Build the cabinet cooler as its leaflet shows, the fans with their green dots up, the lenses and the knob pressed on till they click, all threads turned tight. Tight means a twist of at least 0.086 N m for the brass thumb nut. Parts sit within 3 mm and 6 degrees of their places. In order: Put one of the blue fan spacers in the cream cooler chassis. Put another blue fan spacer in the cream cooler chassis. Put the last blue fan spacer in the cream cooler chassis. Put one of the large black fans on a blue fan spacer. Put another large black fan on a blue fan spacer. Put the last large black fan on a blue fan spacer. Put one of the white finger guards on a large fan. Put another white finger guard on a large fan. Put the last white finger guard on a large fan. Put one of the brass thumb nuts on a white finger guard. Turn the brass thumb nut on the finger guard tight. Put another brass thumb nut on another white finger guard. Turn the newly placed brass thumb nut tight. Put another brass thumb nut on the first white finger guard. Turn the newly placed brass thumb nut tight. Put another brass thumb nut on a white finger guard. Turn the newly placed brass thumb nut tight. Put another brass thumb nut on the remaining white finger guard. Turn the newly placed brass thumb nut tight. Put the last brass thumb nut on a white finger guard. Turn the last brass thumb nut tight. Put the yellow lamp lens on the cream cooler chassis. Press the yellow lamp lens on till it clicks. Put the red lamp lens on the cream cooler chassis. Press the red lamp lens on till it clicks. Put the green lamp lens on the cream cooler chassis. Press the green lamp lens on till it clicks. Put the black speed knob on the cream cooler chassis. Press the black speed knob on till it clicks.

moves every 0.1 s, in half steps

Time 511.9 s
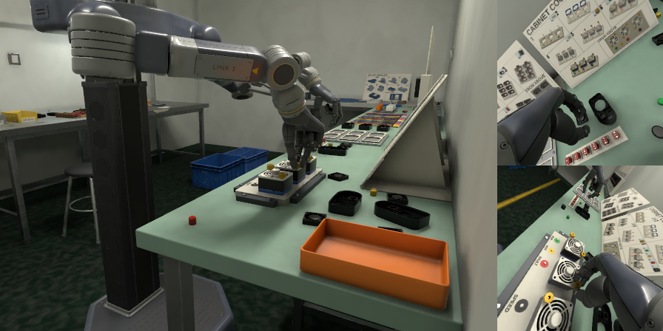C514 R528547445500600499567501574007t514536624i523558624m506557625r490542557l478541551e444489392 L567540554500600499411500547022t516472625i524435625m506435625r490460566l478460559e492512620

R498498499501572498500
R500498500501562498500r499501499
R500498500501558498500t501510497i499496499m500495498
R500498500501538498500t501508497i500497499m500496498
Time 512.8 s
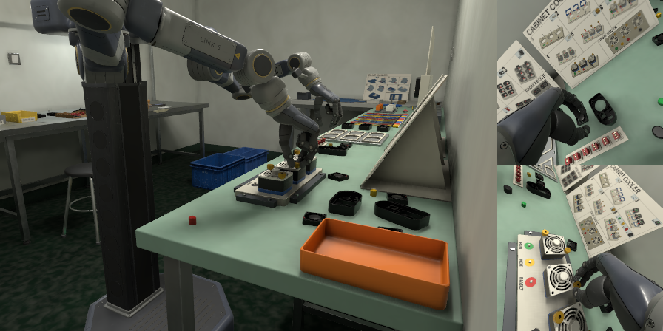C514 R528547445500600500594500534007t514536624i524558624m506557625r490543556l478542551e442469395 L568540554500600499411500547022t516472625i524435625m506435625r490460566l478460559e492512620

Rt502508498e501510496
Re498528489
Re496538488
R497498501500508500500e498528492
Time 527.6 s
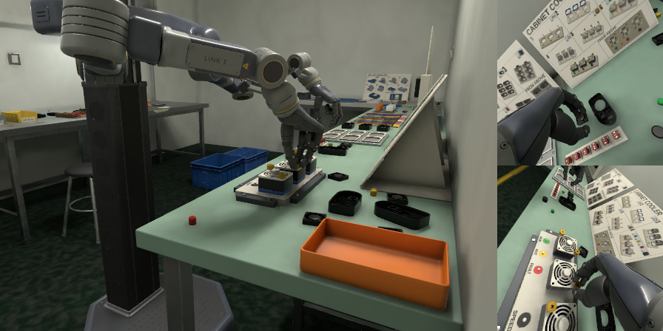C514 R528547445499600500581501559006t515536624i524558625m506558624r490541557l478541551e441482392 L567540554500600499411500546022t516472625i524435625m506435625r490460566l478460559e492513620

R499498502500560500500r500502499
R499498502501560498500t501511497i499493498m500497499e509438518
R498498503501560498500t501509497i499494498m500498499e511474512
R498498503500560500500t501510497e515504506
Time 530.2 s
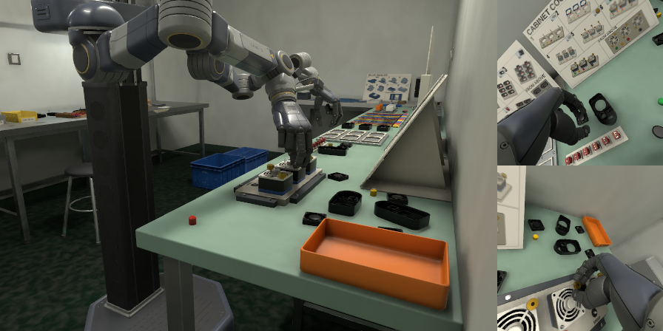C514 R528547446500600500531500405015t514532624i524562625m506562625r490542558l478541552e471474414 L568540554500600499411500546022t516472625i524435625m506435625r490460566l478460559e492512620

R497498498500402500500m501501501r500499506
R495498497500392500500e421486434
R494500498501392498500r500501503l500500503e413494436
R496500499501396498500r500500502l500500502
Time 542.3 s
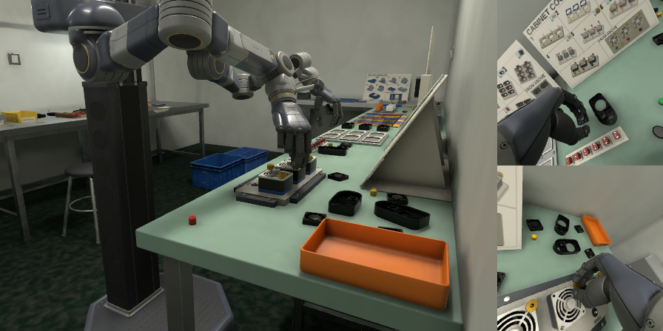C514 R528548445500600500525500403006t515536624i525557625m506557624r490542556l478541551e471474415 L568540554500600499411500547022t516472625i524435625m506435625r490460566l478460559e492512620

R497498501
Rt504510497m500495498
Rt502506498i499496498m500497499
Rt500501500i500499500m500499500
Rt500499500i500501500m500501500
Rt500497500i500502500m500503500
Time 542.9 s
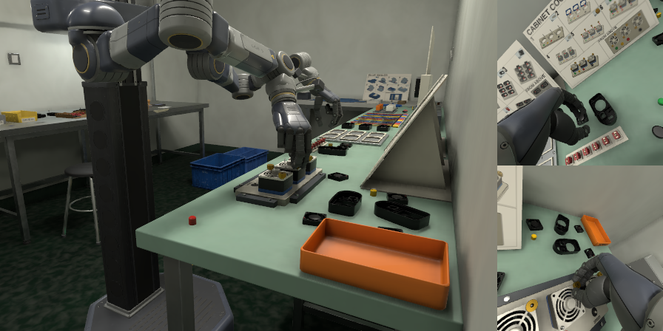C514 R528547445500600500526500403009t514534624i525558626m506558625r490543556l478541551e472474415 L568540554500600499411500546022t516472625i524435625m506435625r490460566l478460559e492512620

Rt500497500i500503500m500503500
hold
Rt500499500m500502500
hold
R497498498500480500500
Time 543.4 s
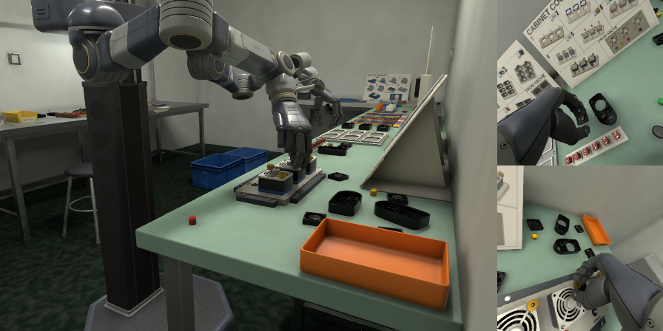C514 R528547446500600500526500403014t515532624i525561626m506562625r490543556l478541551e472474415 L568540554500600499411500546022t516472625i524435625m506435625r490460566l478460559e492512620

R497498498500436500500i499502500r500499504l500499503e461484461
R497498498500404500500t500499500
R495500497501392498500r500499503e420486433
R497500498501392498500r500499505l501499505
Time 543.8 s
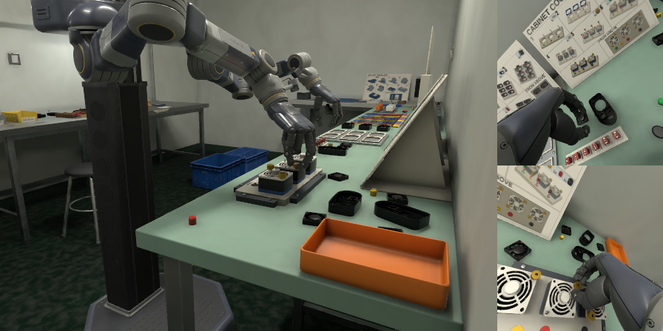C514 R528548445499600500578501437016t515532624i524563626m506562625r490542559l478540553e459471404 L568540554500600499411500547022t516472625i524435625m506435625r490460566l478460559e492512620

R497498498501396498500m500501500r500499505l500500503e418500447
R497498501501404498500l500500503e429492462
R497498498501418498500r500499503l500500502
R498498499501432498500r500500502e465510481
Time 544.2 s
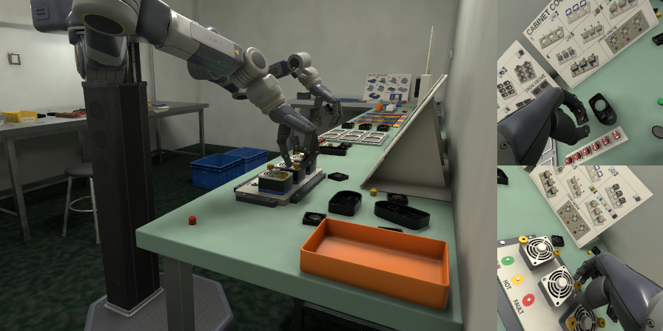C514 R527548445499600499600501504016t515531624i524563626m506563625r490540564l478540557e445471395 L568540554500600499411500546022t516472625i524435625m506435625r490460566l478460559e492512620

R499498497503436499500r500500502
R499498497500438500500l501500501e484546482
R499498497501436498500e493558486
R498500499501434498500
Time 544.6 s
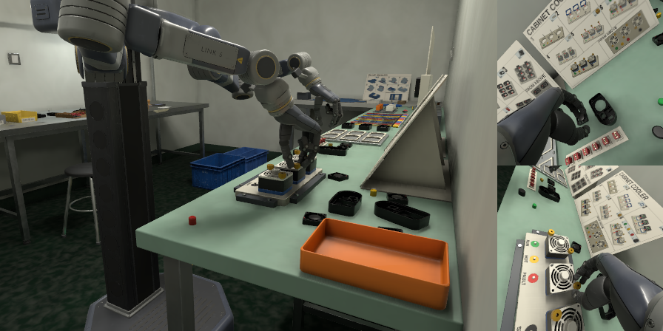C514 R528547445499600500587501550016t515531624i524563626m506563625r490540566l479540559e441479392 L568540554500600499411500546022t516472625i524435625m506435625r490460566l478460559e492512620

R498500499500430500500l500499501
R498500499500418500500e534566511
R498498499500408500500
R500498500500398500500e574532541
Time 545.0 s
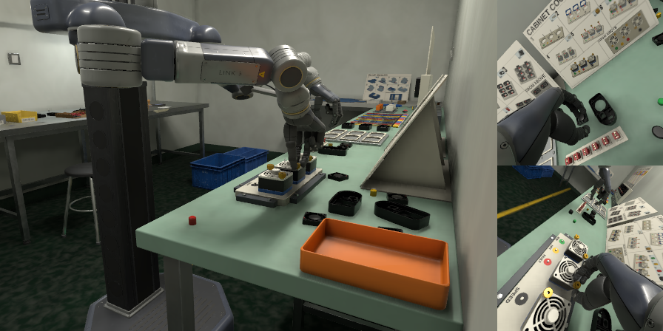C514 R528547445499600500543500590016t515531624i524563626m506563625r490540566l479539560e447493394 L568540554500600499411500546022t516472625i524435625m506435625r490460566l478460559e492512620

R499500502500392500500
R499500502498390499500e595498570
R497500501498390499500
R498498499498390499500e590486592
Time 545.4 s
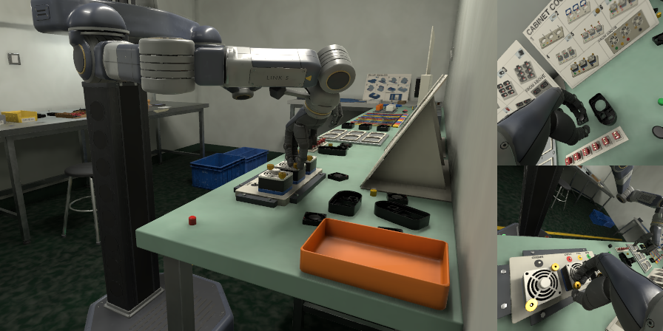C514 R528548445500600501462499593016t515531624i524563626m506563625r490540566l478539560e467495408 L568540554500600499411500546022t516472625i524435625m506435625r490460566l478460559e492512620

R500498500498398499500
R497498501497436501500m501501501
hold
R498500496496496499500m501502501
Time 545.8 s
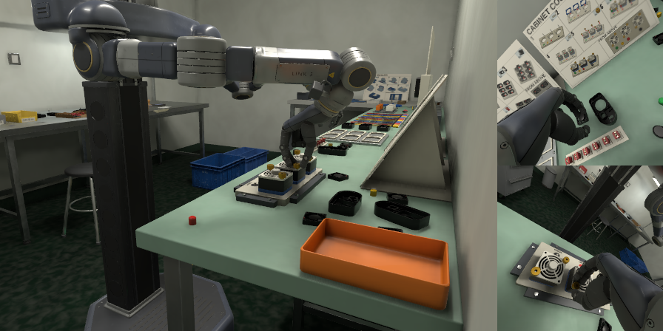C514 R528547445500600501423499564016t515531624i524563626m506562625r490540566l478539560e477493420 L568540554500600499411500546022t516472625i524435625m506435625r490460566l478460559e492512620

Rm500502501
hold
hold
hold
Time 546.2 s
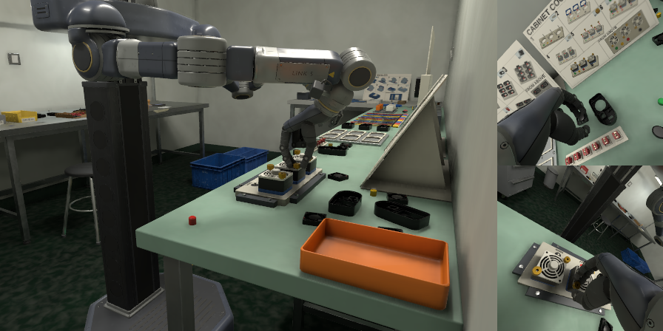C514 R528547445500600500423500564016t515531624i524563626m506563626r490540566l478539560e477493421 L568540554500600499411500547022t516472625i524435625m506435625r490460566l478460559e492512620

R499500497t500503501i500494500m500496500
Rm500494500
Rt500504500
Rt501502499i499496499m500498499
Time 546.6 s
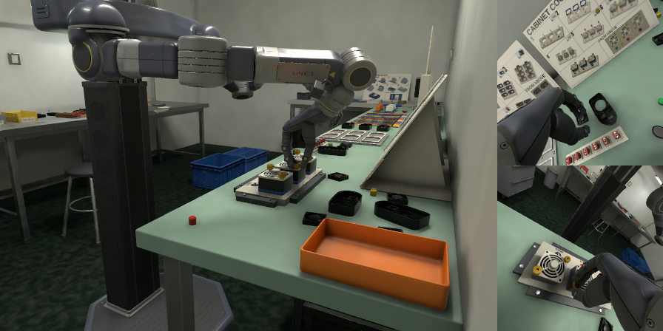C514 R528547445500600500423500564010t515534625i525559626m507559626r490540566l478539560e478493421 L568540554500600499411500546022t516472625i524435625m506435625r490460566l478460559e492512620

R497498498500508500500t501506498i498494498m500497498r500500498l500500499
R497500498500546500500t501509497i498493497m499496497r500500497l501500497e471502461
R497500498501588498500t501513496i498492497m499494497
R497498498501606498500t502516494i498490496m499493496r500500497l501501497e418514411
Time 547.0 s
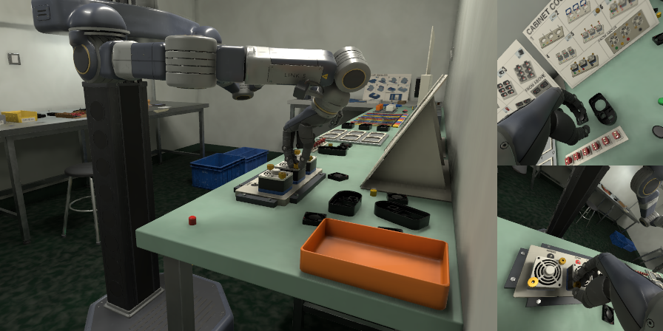C514 R528548445500600499449500586007t515536624i524558626m506558625r490540564l479539557e471494412 L568540554500600499411500547022t516472625i524435625m506435625r490460566l478460559e492512620

R496498499500610500500t502518493i498489496m500492496r500500497l501501497
R497498501500612500500e407500427
R496496502501610498500t503518493m500491496r500500497l500500498
R496496502501604498500i497489495l500500498e414476452
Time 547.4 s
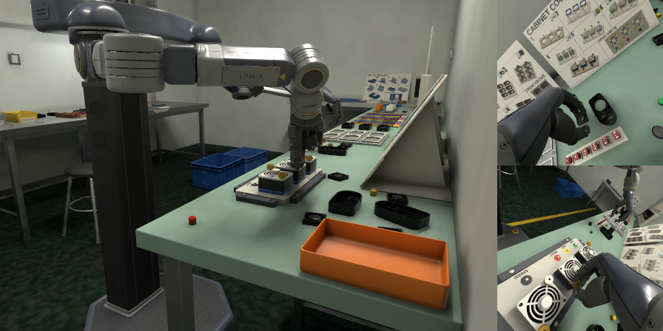C514 R528548445499600499529501596006t514537623i524557625m506558624r490540561l479540554e451494396 L568540554500600499411500546022t516472625i524435625m506435625r490460566l478460559e492512620

R496496502501598498500i497489496m499492497r500501497l500500498e438442470
R496496502501586498500
R499496502501570498500t503517494m500493497r500501498l500501498e477422499
R499498502501562498500t502516494i498490496r500501498
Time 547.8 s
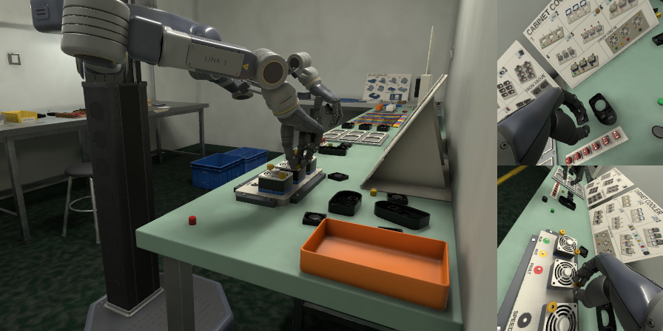C514 R528548445499600500581501558006t514536624i523558626m506557625r490541558l479540552e441480392 L568540554500600499411500546022t516472625i524435625m506435625r490460566l478460559e492512620

R499496502501554498500t502510497i499493498m500496499e505430518
R499496502501534498500r499501499l500501499
Rt502510497i499494498m500497498r499501499
R497498501500502500500t502510497i499495498m500497498
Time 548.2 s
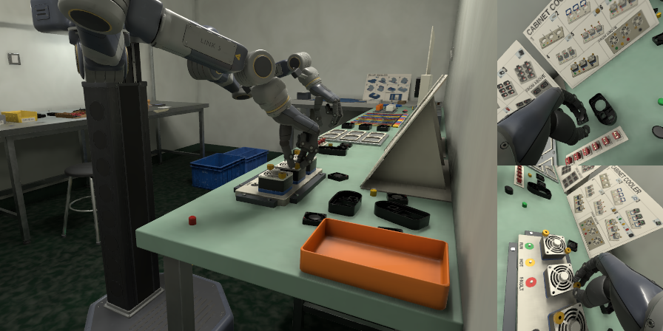C514 R528548445500600500594500535007t514535624i524557626m506558625r490542556l478541551e442469395 L568540554500600499411500547022t516472625i524435625m506435625r490460566l478460559e492512620

Rt502509497
R497498501500504500500t502508497m500497499r500501500e503506499
R497498501499524502500t502509497e506500502
R497498501499548502500t502510497e513498506
